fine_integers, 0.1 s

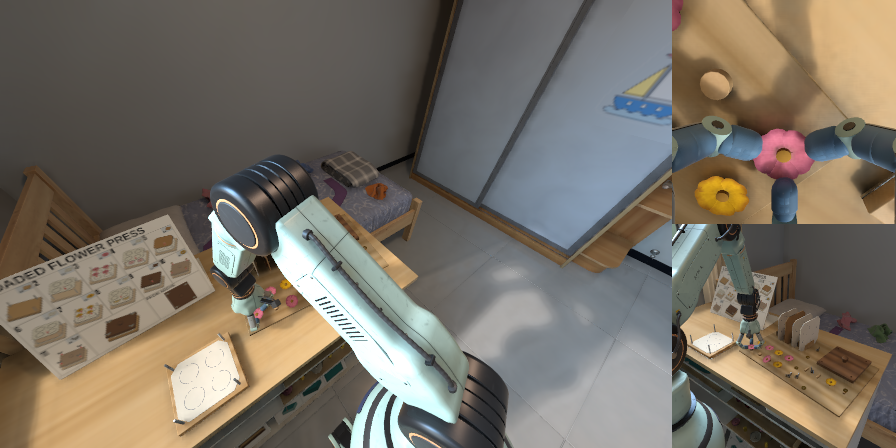R 454 164 21, -1 0 -100, -16 99 0, 32, tips 0 -24 132, 20 11 131, -21 13 132. Base. Camera 37 161 751, 57 -43 -70, -60 -80 0
45396,16378,2143,2491,-31266,5,3199,0,-2409,13208,2035,1148,13139,-2106,1256,13169,0,0,0

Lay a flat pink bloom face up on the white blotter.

44260,17862,4643,2490,-31265,5,1696,0,-2271,13133,1715,1009,13025,-1731,1020,13011,-21,15,1
